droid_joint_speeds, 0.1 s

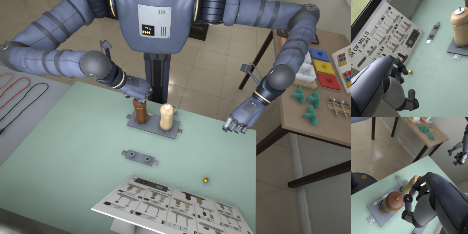R joints 70 39 -69 117 102 -77 -22, 367 -50 205, -14 -8 -99, -16 99 -5, 8, tips 17 30 107, 18 63 108, 6 44 66, -10 42 59, -22 41 53. L joints 116 78 -123 114 105 -46 -22, 472 299 192, 0 0 -100, -64 77 0, 23, tips 16 -20 106, 16 -73 108, 6 -43 74, -10 -40 66, -21 -39 60. Torso joints 769. Base. Camera 788 42 711, -55 8 -83, 1 100 9

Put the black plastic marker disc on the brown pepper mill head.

[0.00, -0.03, -0.01, -0.02, -0.01, 0.00, 0.02, 0.94, 0.000, 0.000, 0.000, 0.000, 0.000, 0.000, 0.000, 0.000, 0.000, 0.000, 0.000, 0.000, 0.000, 0.000, 0.000, 0.00, 0.01, 0.00, 0.00, 0.01, 0.00, -0.01, 0.75, 0.000, 0.000, 0.000, 0.000, 0.000, 0.000, 0.000, 0.000, 0.000, 0.000, 0.000, 0.000, 0.000, 0.000, 0.000, 0.000, 0.000, 0.000, 0.00]
